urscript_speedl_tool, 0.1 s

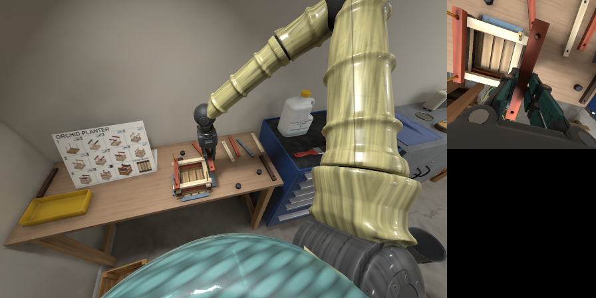R -70 585 522, 0 100 0, 97 0 23, 21. Base. Head -27 46. Camera 782, 0 72 69, 100 0 0

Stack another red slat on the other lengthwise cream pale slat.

speedl(in_tool([-0.006, -0.049, 0.003, 0.00, 0.00, 0.00]), a=5)
rq_move(255)
set_base([0.000, 0.000, 0.00])
set_head([0.00, 0.00])
